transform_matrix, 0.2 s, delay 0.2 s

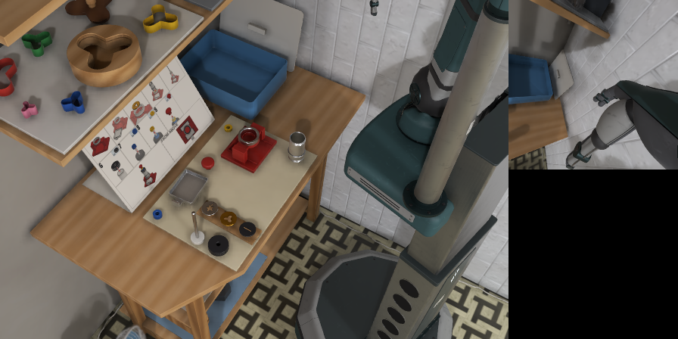R 389 -173 498, 0 8 -100, 81 -58 -5, 96, tips 15 -12 123, 21 106 124, 4 106 125. Base. Camera -297 872 1426, 43 -40 -81, -69 -72 -1
matrix: 0.582 0.813 -0.004 0.389 0.811 -0.580 0.078 -0.173 0.061 -0.049 -0.997 0.498; gripper: 0.096; thumb: 0.015 -0.012 0.123; index: 0.021 0.106 0.124; middle: 0.004 0.106 0.125
base: 0.000 0.000 0.000

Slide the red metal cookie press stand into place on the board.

matrix: 0.609 0.792 -0.036 0.404 0.770 -0.580 0.267 -0.075 0.191 -0.191 -0.963 0.433
